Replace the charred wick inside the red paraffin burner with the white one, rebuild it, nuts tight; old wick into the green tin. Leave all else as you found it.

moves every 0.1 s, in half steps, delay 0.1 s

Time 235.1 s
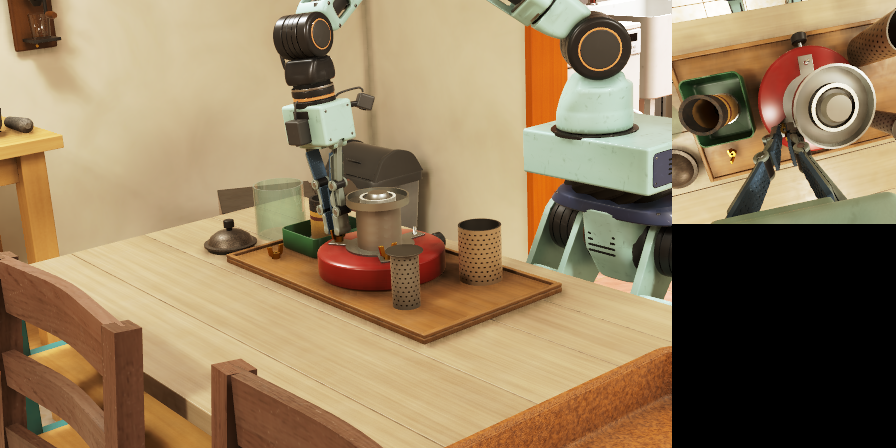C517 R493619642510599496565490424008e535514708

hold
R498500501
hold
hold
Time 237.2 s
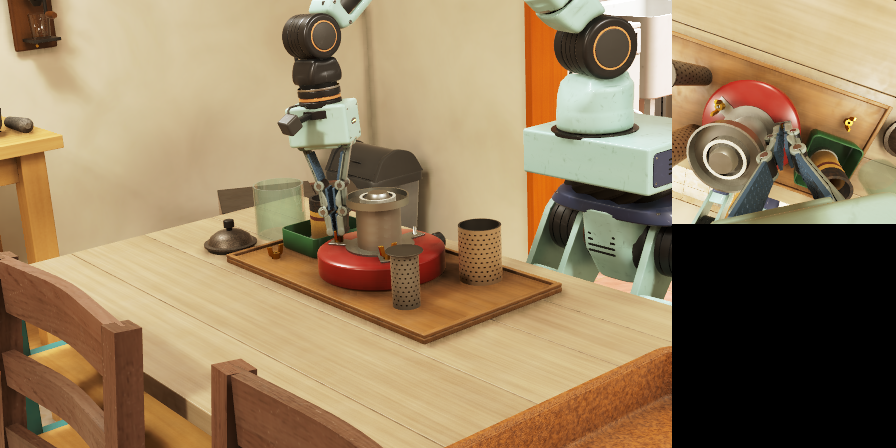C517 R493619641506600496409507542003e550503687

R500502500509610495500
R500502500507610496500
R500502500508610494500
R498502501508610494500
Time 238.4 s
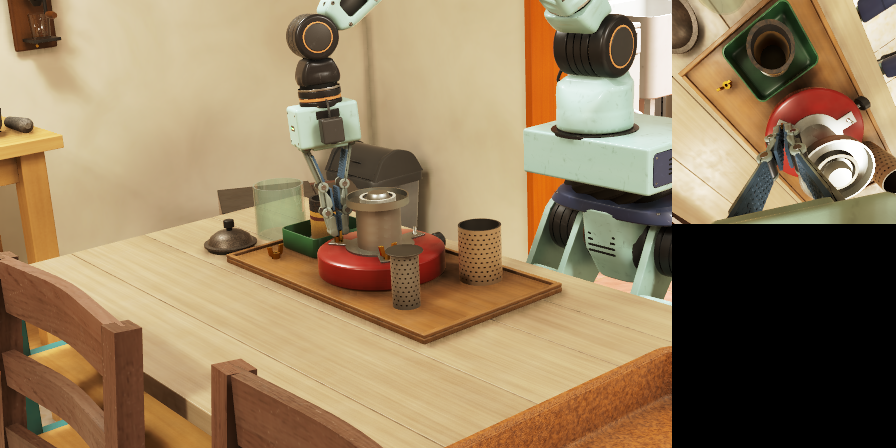C517 R493619641506600495598495519003e560503669

R499504498512612495500
R497504500509612495500e509512474
R498504501509610495500
R498504501509606495500
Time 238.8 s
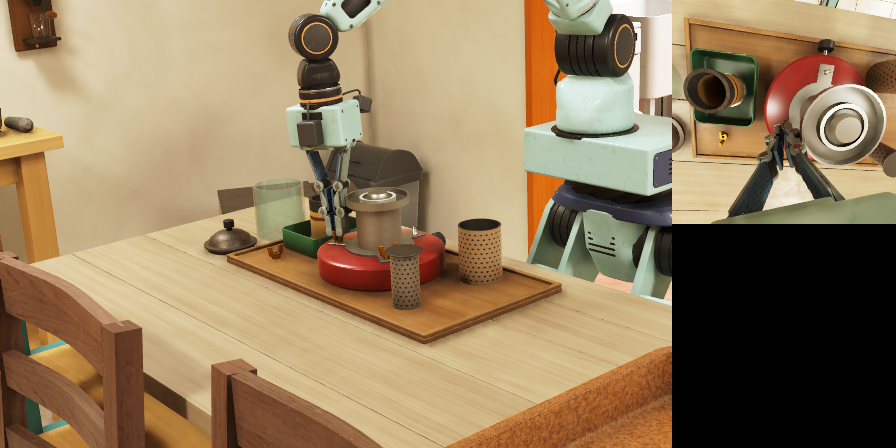C517 R493619641506600497580494440003e563505663

R498504501507578496500
R498504501503546497500
R498504501502524499500
hold
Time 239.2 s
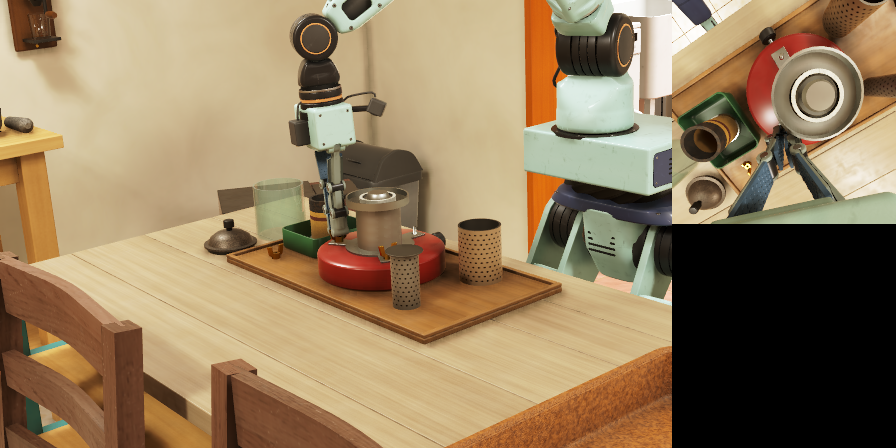C517 R493619641505600497533496406003e565507658

hold
R500500500500500500500
hold
hold
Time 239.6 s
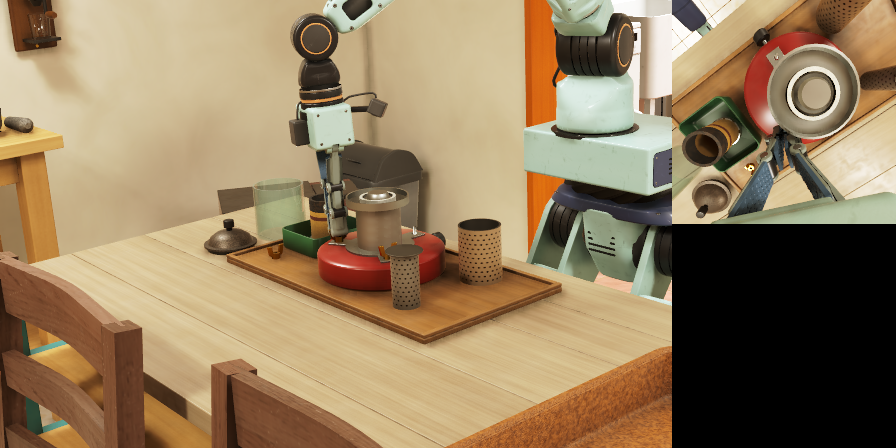C517 R493619641505600498529496405003e565507658

hold
R500500500500500500510
R500500500500500500505
hold
hold
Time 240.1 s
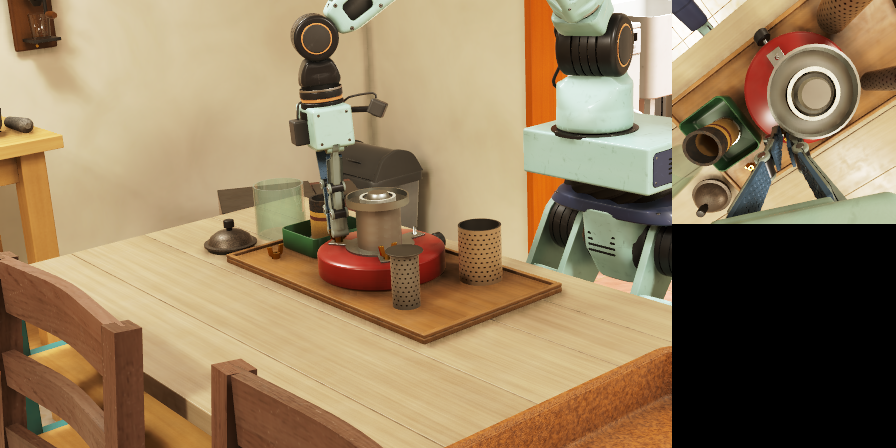C517 R493619641505600498530497405014e566507658

R500500500499500498500
R497492500499500496500
R494480502499500493500
R488470505498500494500
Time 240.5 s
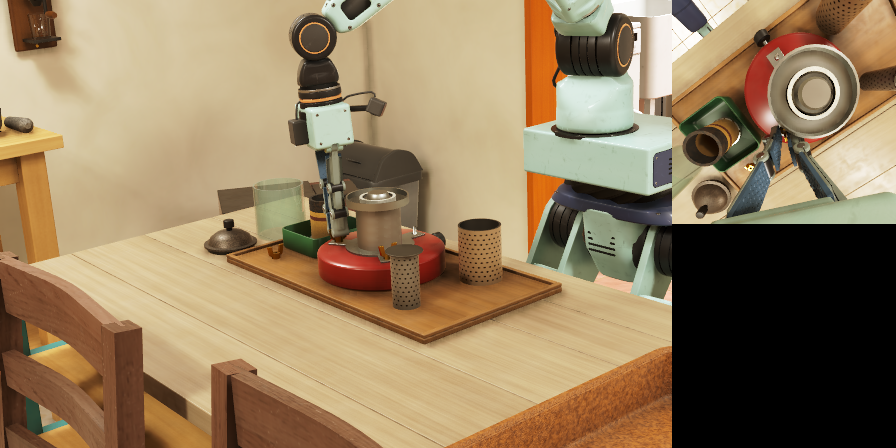C517 R493618641506600497529496405011e565507658

R485462507497498497500
R488460505497472500500
R494464502495438504500
R493466504492410506500
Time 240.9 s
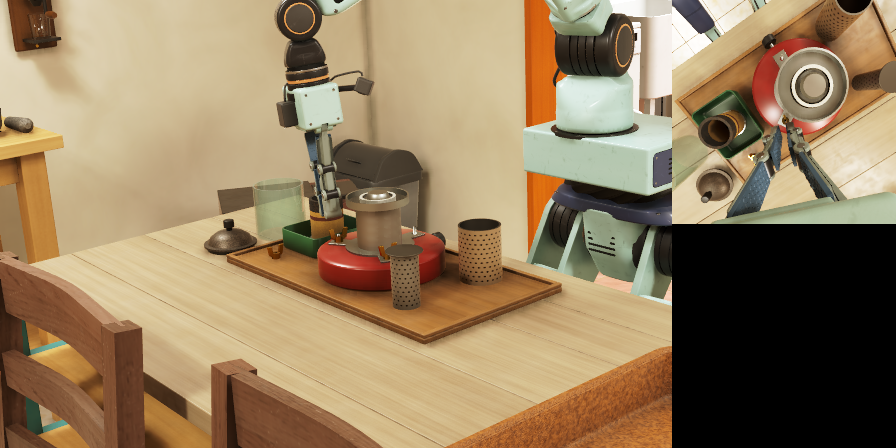C517 R490610643509600496537493408011e563506661

R487464509491394508507
R477478517492388509500
R470496520494388508500
R467512520494386505500
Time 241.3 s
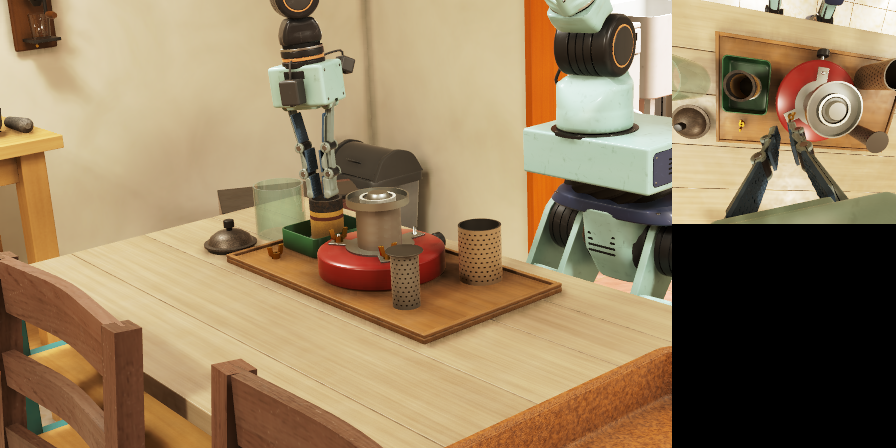C517 R487604645506600497591493458018e562502668

R467522520494386505500
R470526520492388506500
R473528521495388507500
R473530518495386507500
